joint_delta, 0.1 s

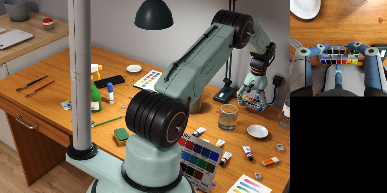R joints 5 58 61 1 53 -64, 626 -52 804, 0 0 -100, 52 85 0, 67, tips 0 -39 146, 33 17 146, -43 24 147. Torso joints 271. Base. Camera -570 -357 1615, 67 49 -56, 58 -82 -1

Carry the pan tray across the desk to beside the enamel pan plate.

R502461535500505498485t500505499i493501499m515491498 B500500500
